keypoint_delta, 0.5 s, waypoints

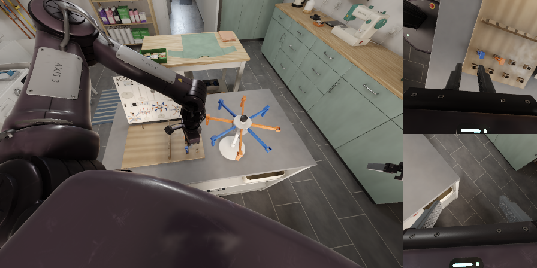R 571 386 108, 40 83 39, 86 -20 -47, 110. L -61 551 305, -14 99 -3, -36 -3 93, 29. Base. Head 22 57. Camera 1610, 0 84 54, 100 0 0

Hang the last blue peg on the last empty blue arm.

R500500500 L483582537503500503483498498 B500500500 E501500
